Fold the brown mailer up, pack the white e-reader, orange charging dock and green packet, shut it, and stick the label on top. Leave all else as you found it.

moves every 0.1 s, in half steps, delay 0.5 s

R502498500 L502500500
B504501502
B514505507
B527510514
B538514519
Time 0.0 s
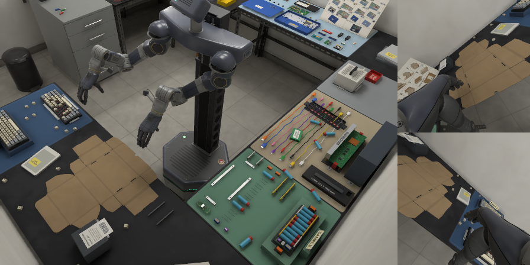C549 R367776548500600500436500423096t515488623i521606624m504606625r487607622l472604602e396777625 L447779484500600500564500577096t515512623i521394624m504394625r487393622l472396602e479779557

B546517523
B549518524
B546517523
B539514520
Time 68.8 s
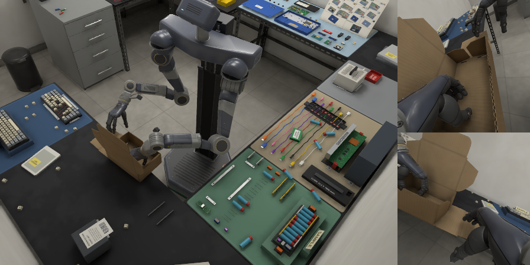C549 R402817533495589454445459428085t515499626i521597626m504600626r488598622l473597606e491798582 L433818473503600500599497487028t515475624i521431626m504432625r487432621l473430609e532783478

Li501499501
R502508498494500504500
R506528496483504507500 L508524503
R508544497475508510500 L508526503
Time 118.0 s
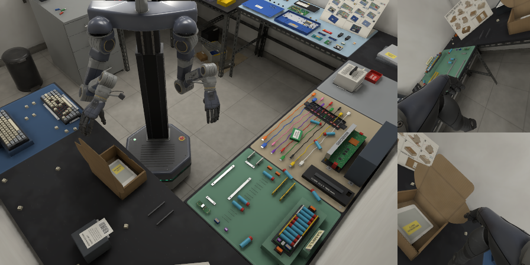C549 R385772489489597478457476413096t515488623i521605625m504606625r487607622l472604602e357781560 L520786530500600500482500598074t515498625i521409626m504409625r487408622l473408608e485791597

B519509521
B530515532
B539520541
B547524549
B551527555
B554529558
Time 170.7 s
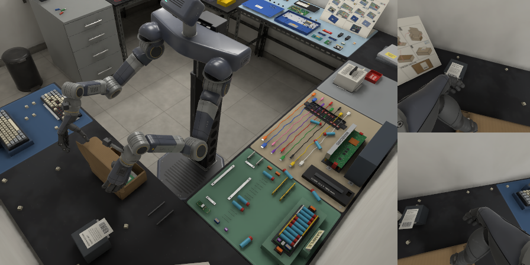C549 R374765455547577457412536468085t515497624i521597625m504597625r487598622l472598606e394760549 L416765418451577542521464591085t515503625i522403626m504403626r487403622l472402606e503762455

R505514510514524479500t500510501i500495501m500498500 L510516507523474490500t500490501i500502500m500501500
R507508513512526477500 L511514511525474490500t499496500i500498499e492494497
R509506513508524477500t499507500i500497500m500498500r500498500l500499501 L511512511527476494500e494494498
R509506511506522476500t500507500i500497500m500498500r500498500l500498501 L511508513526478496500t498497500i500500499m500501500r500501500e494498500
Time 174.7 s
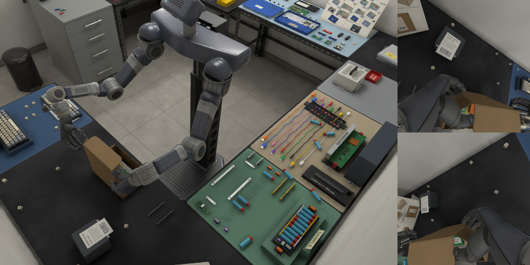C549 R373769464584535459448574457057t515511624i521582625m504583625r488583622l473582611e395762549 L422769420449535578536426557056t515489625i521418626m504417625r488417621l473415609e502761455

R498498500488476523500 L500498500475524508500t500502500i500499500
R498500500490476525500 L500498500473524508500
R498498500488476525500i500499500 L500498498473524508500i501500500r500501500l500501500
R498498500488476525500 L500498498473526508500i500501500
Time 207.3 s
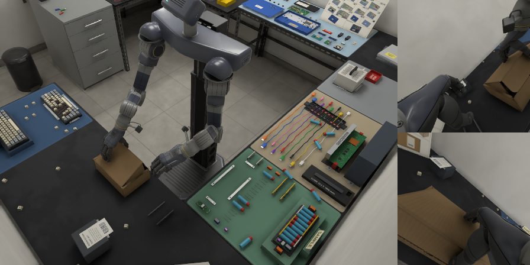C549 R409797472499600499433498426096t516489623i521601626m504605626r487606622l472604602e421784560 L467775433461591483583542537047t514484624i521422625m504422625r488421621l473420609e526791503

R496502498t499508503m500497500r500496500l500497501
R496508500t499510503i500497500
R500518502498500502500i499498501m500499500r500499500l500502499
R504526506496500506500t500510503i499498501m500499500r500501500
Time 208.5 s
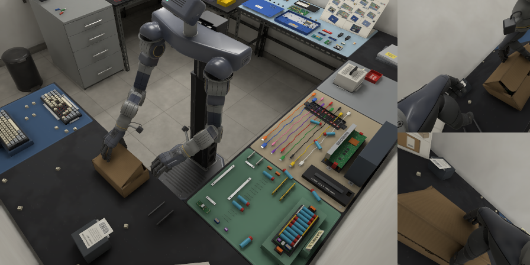C549 R409797471494600497433494426093t514493624i521602625m503602624r487601622l473599605e422785561 L467775433461591483583542537047t514484624i521422625m504422625r488421621l473420609e526791503

Ri500493502m501493502 L417520482508520481500e493482409
Rm501492502 L411520479510522479500t500501500e486474403
Rt503508501i500493501 L413520479508522479500
Rt501505501i500495501m500496501r500495500l500497502 L413520481506522478500
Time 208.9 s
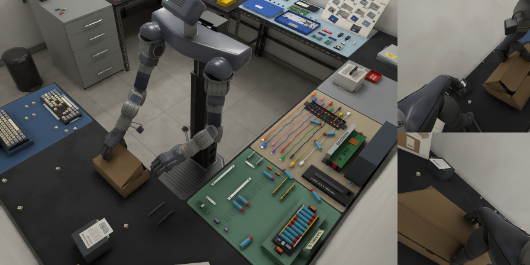C549 R409797471494600496434493426094t514494625i521602625m504603624r487601622l473599605e422785561 L465775433462591484584541536049t515485624i521421625m504421625r488421621l473419609e526791501

Rt501508502i500494502 L413522481506520478500
Rt501510502m500496501 L415526483506520478500
Rt501507502i500495501m500496501 L423540486504520480500
Rt501509502i500494501 L433554489501518482500
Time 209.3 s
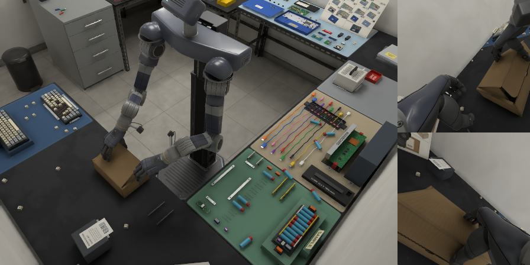C549 R409797471494600496434493426093t515493624i521601625m504602625r487600622l473599605e422785561 L445781428478597496595522521053t515488624i521419625m504419625r488418621l473417609e522785480

Rt501511502i500493501 L452570494501512488500
Rm500495501 L476580502500506496500
L492572505
Rt501508502i500494502 L499550508
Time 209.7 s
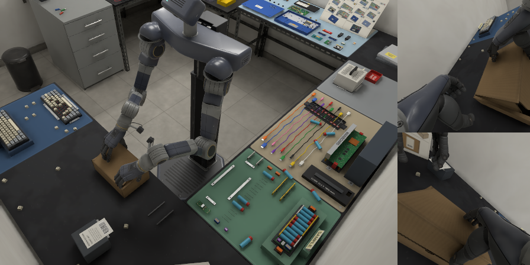C549 R409797471494600496434493426094t514493624i521602625m504603625r487597622l473596606e422785562 L430787425493600502599507509053t515488624i521419625m504419625r488418621l473417609e512775465

R502518504t501507502m501496502 L501532508
R500512504504498496500t501503501i500497501m501497501r500502500l499503499 L501522508
R500508504502496496500t501500500i500499501m500499501r500505500l499505498 L502516506
R498502504500496498500t500498499i500501500l499505497 L501510508
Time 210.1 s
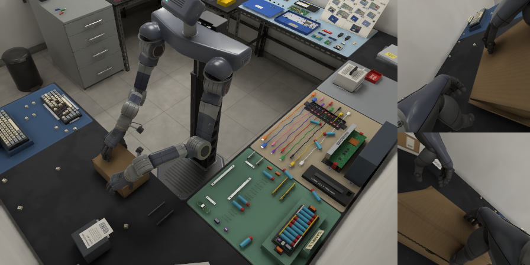C549 R409797471494600496434493426093t514494625i521602625m503603624r487597622l473596606e422785562 L423802425499600503600501503053t515488624i521419625m504419625r488418621l473417609e508774466

R498498502498498500500r500504500 L502504506
R500494502494498504500t499500500i500499500m501499500r501500500l500501500 L502500504
R500492504492498505500t500505501i500497500r500495500l500498501
R500496504494498504500t500503501i500499500m500499500r500499500l500499500
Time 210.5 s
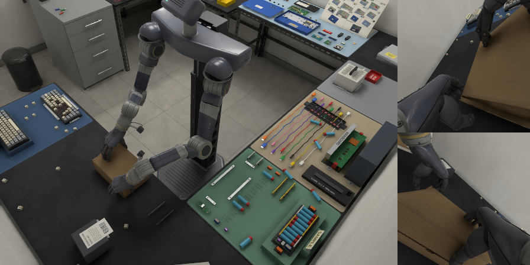C549 R409797471494600496434493425095t515493624i521602625m504603625r487599622l472599605e423785562 L423808426498600503600502503053t515488624i521419625m504419625r488418621l473417609e509776468

R500500502496500504500t500505501i500499500m500499500r500495500l500497501
R500500502496500504500t499514503i500494502m500496501r500497500
R502500502494498504500t500526503i500487503m500493501
R502500502494498504500t501541500i499480502m500489500
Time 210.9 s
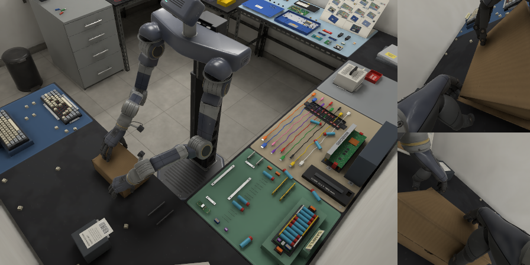C549 R409796471492599491436488424096t516491624i521601625m504602625r488601622l472599605e424786564 L423809427498600503600502503053t515488624i521419625m504419625r488418621l473417609e510777469

R500500502496500504500t501532499i500485501m500493500
R502502502496500504500t501512500i500488501m500498500
Rt502515494i500470495m500483498r500493500l500494503
Rt502520491m500479497r500485500l500486503
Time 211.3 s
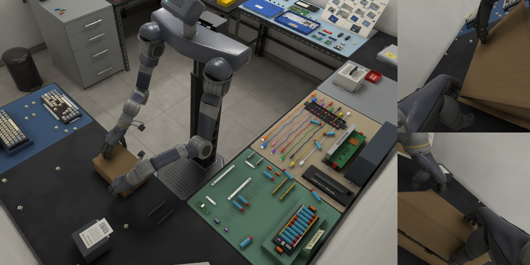C549 R409796471490599488437484424080t515501626i521595627m504598626r487596622l472597606e426787567 L423809427498600503600502503054t515488624i521419625m504419625r488418621l473417609e510777469

R502504502500500500500t501515494i500477496m500483498r500479500l500480503
Rt501504498i500486498m500490499
Rt500496501i500491499m500493500
Rt500494501i500494499r500500499
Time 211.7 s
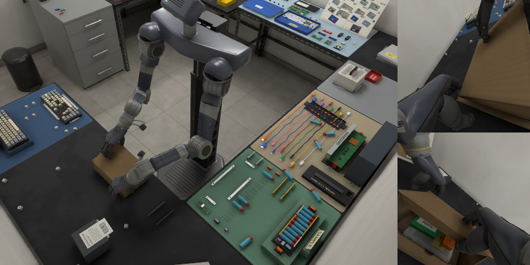C549 R408795471486598484437479425046t515524625i521585627m504586625r487592622l472594607e428788569 L423809427498600503600502503054t515488624i521419625m504419625r488418621l473417609e510777469

Rt500496501i500495500m500496500
Rt500498500i500496500m500497500r500502500
Rt500499500i500497500m500499500r500500501
L502498504
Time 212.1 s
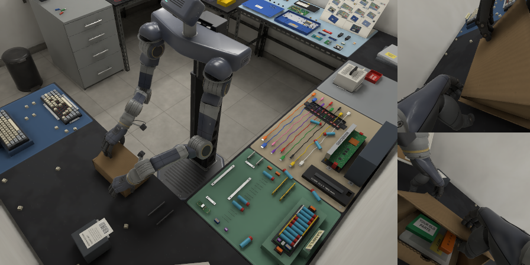C549 R408794471485597482437477426040t515526623i521580626m504581625r487577622l472576609e429788569 L423809427498600503600502503054t515488624i521419625m504419625r488418621l473417609e510777469

Rt500501500m500498500
Rt500501500i500497500r500499499
hold
hold
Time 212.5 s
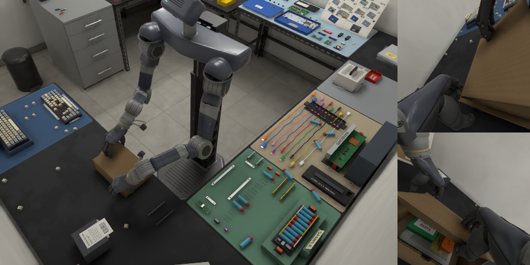C549 R408795471485597483437477425049t515517624i521581626m504582625r487578622l472576609e429788569 L423809427498600503600502503054t515488624i521419625m504419625r488418621l473417609e510777469

Rt500502500
hold
R504508504
R504512504498500502500
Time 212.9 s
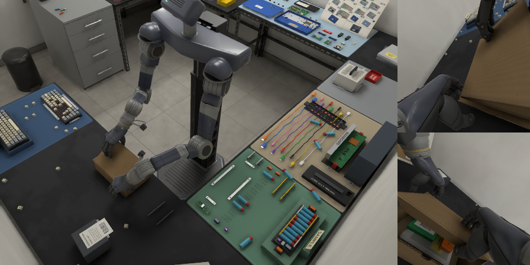C549 R408795471485597483437477425052t515515625i521581626m504582625r487577621l472576609e429788569 L424809427498600503600502503054t515488624i521419625m504419625r488418621l473417609e510777469

R506518506494500506500
R505520508491500507500
R505522508491500507500
R506522506489500509500
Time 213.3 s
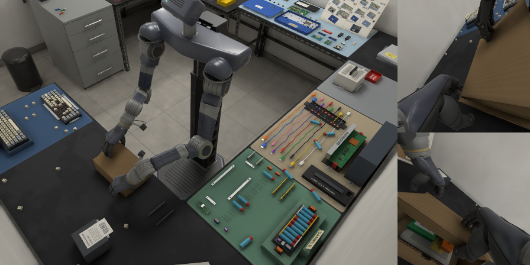C549 R408795471485597482437477425053t515513625i521581626m504582625r487577621l472576609e429788569 L424809427498600503600502503054t515488624i521419625m504419625r488418621l473417609e510777469

R506520506492500505500t500502500i500498500m500498500
R501512508502500494500t500501500i500499500m500499500
R499506508513500483500t500499500i500501500m500501500r500501500l500501500
R502502506518500481500t500498500i500502500m500501500r500502500l500503500
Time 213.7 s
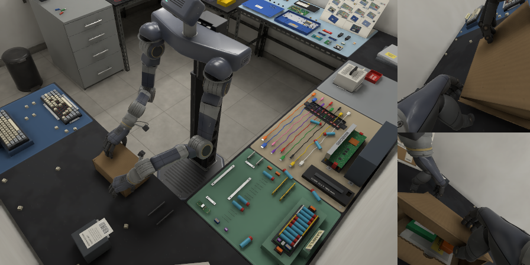C549 R409797472479595475439468427053t515513625i521581626m504582625r487577621l472576609e436790575 L424809427498600503600502503054t515488624i521419625m504419625r488418621l473417609e510777469

R503504508519502483500t500498500i500503500m500502500r500503500l500504500
R503506508521502486500t500498500i500503500m500503500r500504500l500506500
R503506508521500486500t500490499i500511499m500511500r500515501l500516498
R503506508517500487500t500481498i499517499m499518500r500523500l500521494
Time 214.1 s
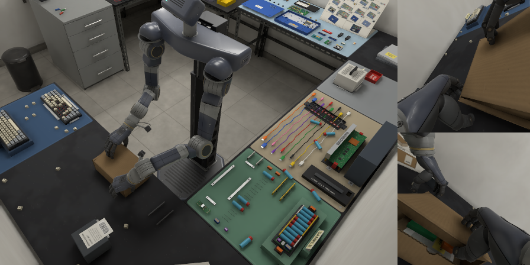C549 R409799472481595475439468427058t515510625i521582626m504584625r487578621l472576609e438790577 L424809427498600503600502503054t515488624i521419625m504419625r488418621l473417609e510777469

R504506506515502489500t500478496i499522496m499520500r500522500l500518493
R506504506513502489500t500487497i499517495m499518499r500512499
R506504506511500491500t500498500i500509496m500511499l499507497e477490482
R505504508511500493500t500503501i500498501
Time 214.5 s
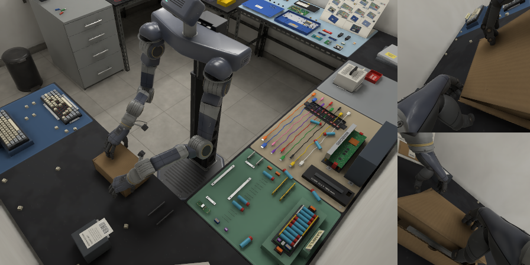C549 R410799474490599487436484425072t515503625i522589626m505591624r487586622l472585609e430789570 L424809427498600503600502503054t515488624i521419625m504419625r488418621l473417609e510777469

R505504508509500493500t500504501i500494503m500500501
R506508506509500493500m500496501
R507510509508500495500i500493503m500493502r500497501
R507510509508500495500i501493503m500490502r500498501
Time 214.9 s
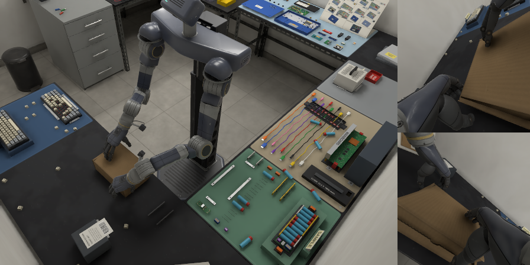C549 R411799475497600496435495424096t515484622i521612621m503615624r487607621l473601604e426787567 L424809427498600503600502503054t515488624i521419625m504419625r488418621l473417609e510777469

R509510509509500493500i501493502m500489502
R509512509509500493500i500494502m500487502r500501500
R507512509i500495502m500486503
R507512509506500494500m500486503
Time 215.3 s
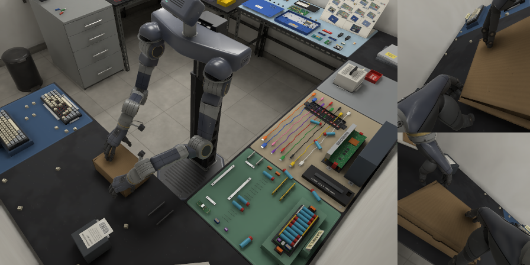C549 R412800476500600501435501424096t515488623i521608623m504617623r487607621l472604602e424786565 L424809427498600503600502503054t515488624i521419625m504419625r488418621l473417609e510777469

Ri500499500m500488503
R506510506i500503499m500487503
hold
Rm501487502
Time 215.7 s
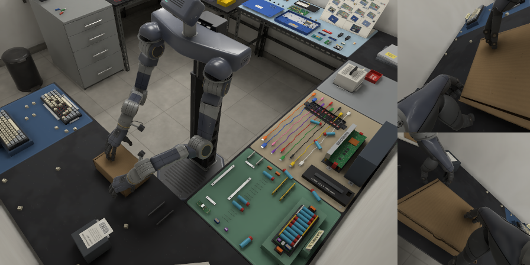C549 R413801477503600504435505424096t515488623i521603625m504611624r487607622l472604602e424786564 L424809427498600503600502503054t515488624i521419625m504419625r488418621l473417609e510777469

Rm501488502
hold
Rm500489503
hold
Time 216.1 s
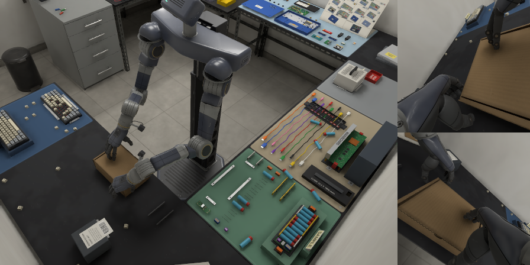C549 R413801477503600504435505424096t515488623i521606624m504607625r487607622l472604602e424786564 L424809427498600503600502503054t515488624i521419625m504419625r488418621l473417609e510777469

hold
hold
Rm500490502
hold
Rm500491502
hold
hold
hold
hold
Rm501491501
Rm501492501
hold
hold
Rm500492502
hold
Rm500492502
hold
hold
Rm500492502
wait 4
Rm500493502
hold
hold
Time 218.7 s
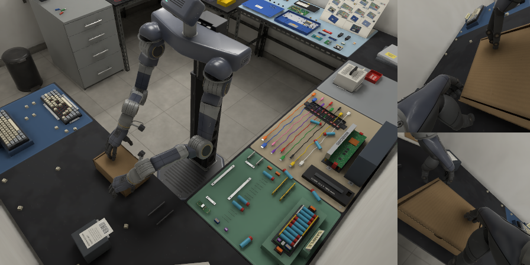C549 R413800478503600504435505424096t515488623i521606624m504606625r487607622l472604602e424786564 L424809427498600503600502503054t515488624i521419625m504419625r488418621l473417609e510777469

Rm501493502
hold
hold
hold
hold
hold
hold
hold
hold
Rm500493501
hold
hold
hold
Rm500494502
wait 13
R504506504 L500482496
R504502504 L501462490
R504498504 L503448486
R504494504m501494501 L507442487
R502492504 L511436485
R500488502m500501500 L515436485500498500500t500499500r500501500
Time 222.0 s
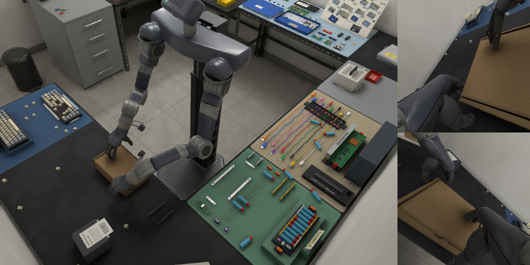C549 R414800478503600504435505424096t515488623i521606624m504607625r487607622l472604602e424786564 L424807427498600503600502503054t515488624i521419625m504419625r488418621l473417609e510777468

R500480502m499505499 L523452492497488508500
R498472504 L530474498497480518500
R498468506m500504499 L536484503496476522500
R498468506500498500500t500510502i500496501m500497499r500496500l500497502 L536484503496474524500
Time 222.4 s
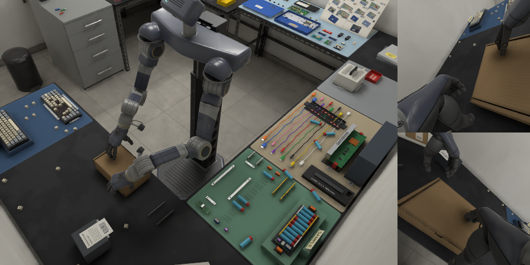C549 R414799478504600506435507424096t515488623i521606624m505601627r487607622l472604602e423785563 L425793423498600503600502503054t515488624i521419625m504419625r488418621l473417609e508773464

R498472500498486500500t500518502i500489501m500489500r500488500l500491505 L534484503494474522500
R499472492498472498500t500517501i500486501m500488500r500488500 L532486502492474521500
R497472488498466498500t500512500i500488500m500488500r500489500l501491504 L532486502492474521500
R497472488496466498500t500510500i500489500m500488500r500488500l501490503 L534484503492476519500
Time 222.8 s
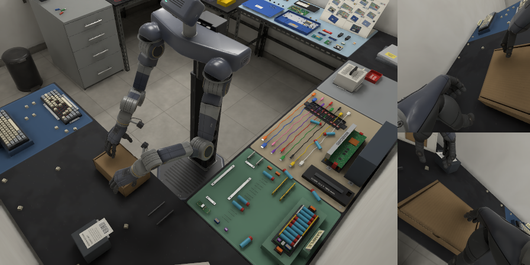C549 R413793479505600506435508424096t515488623i521605624m504606626r487607622l472604602e421784560 L431787422485599499597515518053t515487624i521419625m504419625r488419621l473417609e513777468

R499472490496466498500i500489500m500488500r500488500l500489502 L534484503490476519500
R499472490496466498500t500510500i500499500m500499500r500494500l500495501 L532486504488474519500
R499472490496466498500t501520497i500494499m500499499r500497500l500498500 L532486504488474519500
R499476490496470498500t500501500i500498500m500498500r500497500l500498500 L532484504486474519500
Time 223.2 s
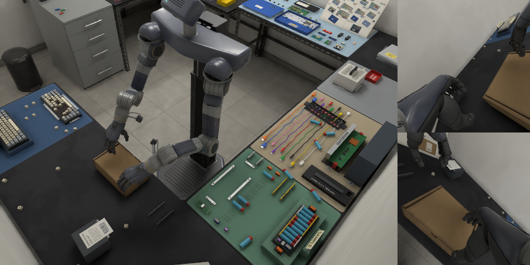C549 R413787476505600506452507413068t515507624i521589626m504591625r487593622l472594608e417782558 L438784422469595489588532536053t515487624i521419625m504419625r488419621l473417609e519785481

R498484494498482500500t500509498i500490499m500492499l500497500 L532486502484474519500
R500494500500494500500t499489501i500500501m500496500 L530486504487476515500
Ri500501500 L518490503491486509500
L506496502
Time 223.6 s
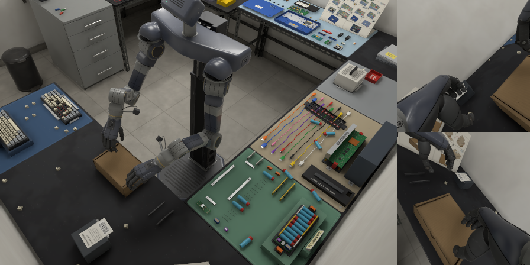C549 R412781474505600504476505403045t516524623i521581625m504585625r487583622l473586609e412779556 L445780421459588474573548548053t515487624i521419625m504419625r488419621l473417609e524790495

R500500500
hold
hold
hold
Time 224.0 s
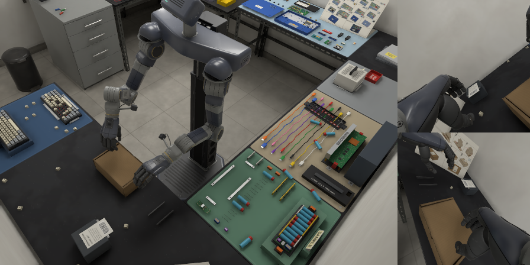C549 R412780473505600504482505402047t515517624i521579626m504580625r488581622l473583609e411778555 L449777421455581462561559553053t515487624i521419625m504419625r488419621l473417609e527791508

B499496496
B497484484
B494468470
B491457460
B491456459
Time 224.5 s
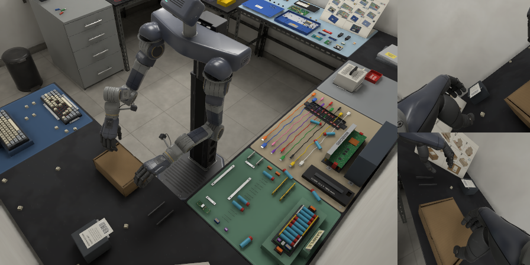C549 R412780473505600504481505402051t515514624i521580625m504580625r488581622l473583609e411778555 L449777421455581462561559553053t515487624i521419625m504419625r488419621l473417609e527791508

B493464466
B496480481
hold
hold
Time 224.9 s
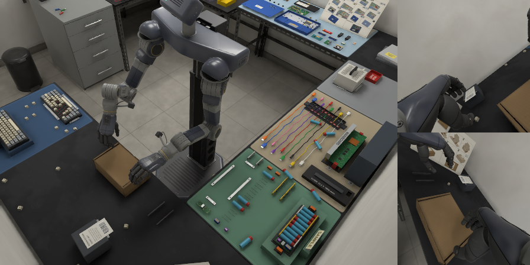C549 R399780489505600504474506404051t515514624i521580625m504580625r488581622l473583609e403778572 L432778435452581466565559548053t515487624i521419625m504419625r488419621l473417609e516791516

hold
hold
hold
hold
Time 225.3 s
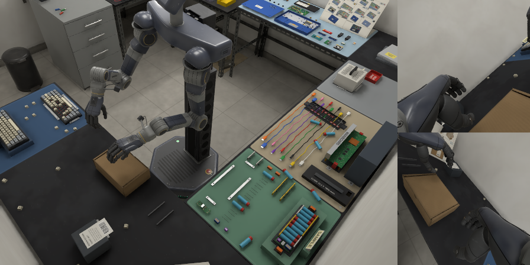C549 R386780508506600503467505406051t515514624i521580625m504580625r488581622l473583609e398777587 L415777451451581468569559543053t515487624i521419625m504419625r488419621l473417609e506791524

hold
hold
hold
hold
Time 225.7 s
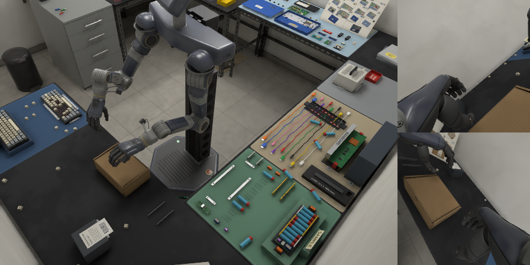C549 R388780505505600504467505406051t515514624i521580625m504580625r488581622l473583609e399778586 L417777448450581468568559543053t515487624i521419625m504419625r488419621l473417609e507791523

Lt500501500i500499500
Lt500506501i500493502m500496501r500506499l500502500
Lt500515501i501486502m501488502r500526487l502517498
Lt500521499i502479499m501480500r501538468l506539483
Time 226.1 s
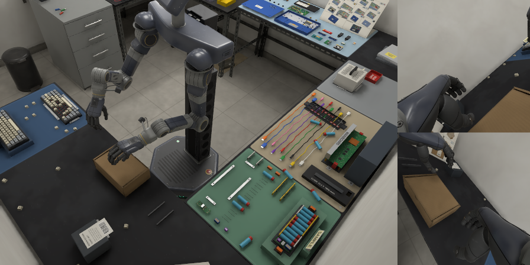C549 R388780505505600504467505406051t515514624i521580625m504580625r488581622l473583609e398778586 L417778448450581468568559543053t515487624i521419625m504419625r488419621l473417609e507791523

Lt500519498i502486498m502480499r502531453l506541462
Li501490498m501486499r501515463l502524456
Lr501503481
Ll501499490
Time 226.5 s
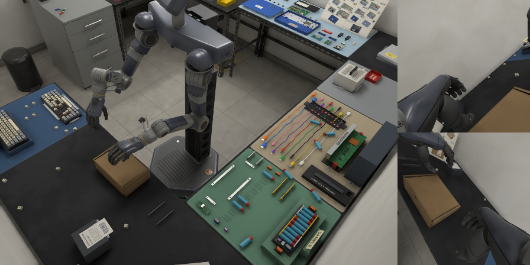C549 R388780505505600504467505406051t515514624i521580625m504580625r488581622l473583609e398778586 L417777448450581468568559543060t515490625i521414626m504417626r488423621l473418609e507791523

Lr501500498l501500498
Lr500499496l501500497
Ll500499497
Lr500500498l500500498
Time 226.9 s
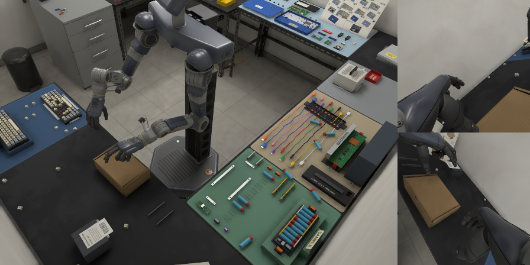C549 R388780505505600504467505406051t515514624i521580625m504580625r488581622l473583609e398778586 L417777448450581468568559543096t515512623i523396625m506395626r489460573l478462567e507791523

Lt500499501i500502501m500501500r500500499
L506504474498498502500t500491501i500512501m500509499
L511510433496496506500t500488501i500514501m500512499
L515514407495494508500t500485501i500511500m500511500
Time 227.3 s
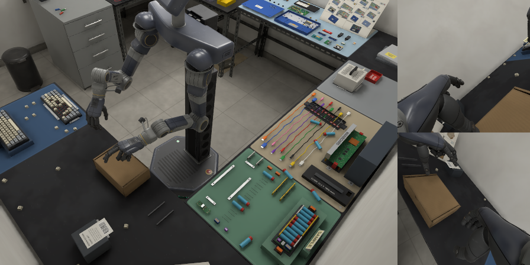C549 R388780505505600504467505406051t515514624i521580625m504580625r488581622l473583609e398778586 L417777448450581468568559543096t515512623i523394624m506394626r490460567l479461560e507791523

L518516401495492510500t500487500i500510499m500513500
L518514401493492510500t500487500i500511500m500513500
L518514401493492508500t500486500i500512500m500512500
L518514403493492508500t500487500i500512500m500512500
